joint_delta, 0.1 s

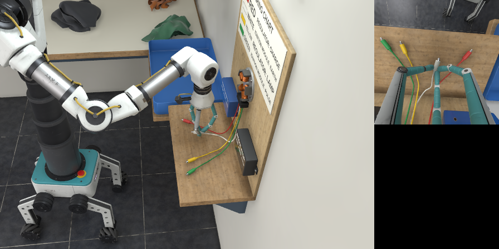R joints 51 25 -46 85 49 -106 -33, 649 -191 894, 3 0 -100, 29 96 1, 6, tips 0 -14 199, 6 5 197, -5 5 198. Torso joints 426. Base. Camera 604 -1173 1944, 0 69 -72, 100 4 3

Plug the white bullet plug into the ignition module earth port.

R443538523638453517726498t500519493i490487494m513484492 B500500500
